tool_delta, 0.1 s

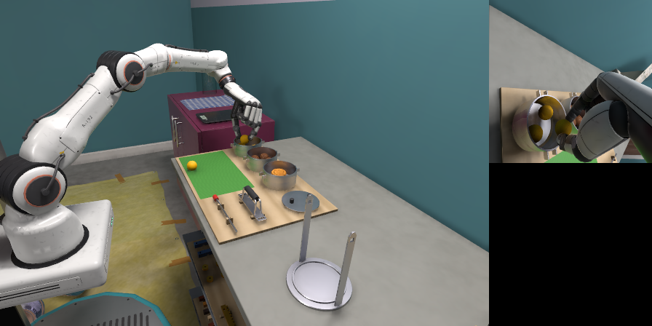R 4 414 1060, -9 94 -33, 93 -4 -35, 13, tips 21 42 176, 22 88 178, 10 63 92, -14 60 81, -31 59 74. Base. Camera 508, 0 45 89, 100 0 0

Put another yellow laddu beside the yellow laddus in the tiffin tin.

R507501519500501499487t500505499i501495499m500500500r499500500l500500500
